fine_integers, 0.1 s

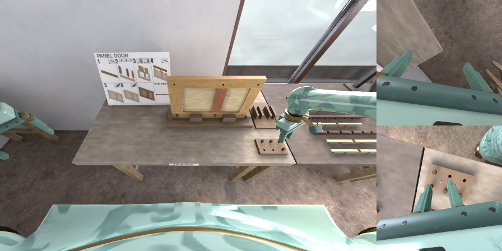R 407 -441 106, -22 -21 -95, -46 88 -9, 32. L 302 496 263, 1 0 -100, -71 70 -1, 108. Base. Head 0 55. Camera 122 0 612, 57 0 -82, 0 -100 0
40694,-44082,10638,6699,-27882,2325,3172,30206,49621,26300,-12061,28970,-82,10796,0,0,0,13,9608

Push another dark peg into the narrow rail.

39771,-46251,9216,6767,-26422,2163,3172,30216,49651,26279,-12063,28972,-78,10796,-1,-2,0,15,9606
